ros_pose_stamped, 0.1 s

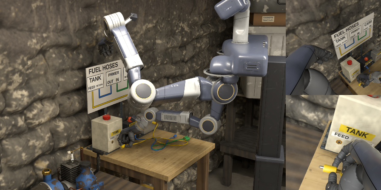R 601 -173 46, 16 34 -93, 90 -43 0, 3, tips 17 34 106, 18 58 108, 6 45 63, -10 43 56, -22 42 51. L 536 77 583, -14 -43 -89, -78 60 -17, 96, tips 15 12 123, 21 -106 124, 4 -106 125, -13 -107 122, -28 -104 102. Base. Camera -56 1700 907, 27 -92 -28, -96 -28 0
right_pose: {position: {x: 0.6011, y: -0.1732, z: 0.0457}, orientation: {x: -0.829, y: -0.526, z: -0.160, w: 0.102}}
right_gripper: {position: 0.0028}
right_thumb: {thumb_x: 0.0169, thumb_y: 0.0337, thumb_z: 0.1061}
right_index: {index_x: 0.0182, index_y: 0.0583, index_z: 0.1083}
right_middle: {middle_x: 0.0065, middle_y: 0.0448, middle_z: 0.0627}
right_ring: {ring_x: -0.0100, ring_y: 0.0432, ring_z: 0.0558}
right_little: {little_x: -0.0218, little_y: 0.0417, little_z: 0.0508}
left_pose: {position: {x: 0.5363, y: 0.0766, z: 0.5825}, orientation: {x: 0.414, y: -0.880, z: 0.171, w: 0.158}}
left_gripper: {position: 0.0960}
left_thumb: {thumb_x: 0.0150, thumb_y: 0.0120, thumb_z: 0.1231}
left_index: {index_x: 0.0211, index_y: -0.1057, index_z: 0.1242}
left_middle: {middle_x: 0.0040, middle_y: -0.1062, middle_z: 0.1253}
left_ring: {ring_x: -0.0126, ring_y: -0.1069, ring_z: 0.1215}
left_little: {little_x: -0.0281, little_y: -0.1044, little_z: 0.1022}
base: {forward: 0.0000, left: 0.0000, turn_left: 0.000}

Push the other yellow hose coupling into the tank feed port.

right_pose: {position: {x: 0.6099, y: -0.1473, z: 0.0529}, orientation: {x: -0.874, y: -0.447, z: -0.165, w: 0.092}}
right_gripper: {position: 0.0000}
right_thumb: {thumb_x: 0.0176, thumb_y: 0.0389, thumb_z: 0.1038}
right_index: {index_x: 0.0193, index_y: 0.0517, index_z: 0.1048}
right_middle: {middle_x: 0.0065, middle_y: 0.0444, middle_z: 0.0627}
right_ring: {ring_x: -0.0102, ring_y: 0.0434, ring_z: 0.0556}
right_little: {little_x: -0.0214, little_y: 0.0414, little_z: 0.0512}
left_pose: {position: {x: 0.5363, y: 0.0769, z: 0.5825}, orientation: {x: 0.414, y: -0.880, z: 0.171, w: 0.158}}
base: {forward: 0.0002, left: 0.0000, turn_left: 0.000}
